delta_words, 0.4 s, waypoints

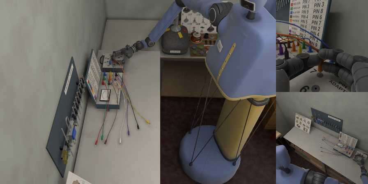R -222 1598 1643, -78 5 -62, -62 -2 78, 0, tips 0 -13 160, 15 2 159, -15 11 161. Base. Camera 2503, -1 77 64, 100 2 0

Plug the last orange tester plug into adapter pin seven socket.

R left 1 down 9 tipaway 0t500522484i500486490m500481489 B500500500
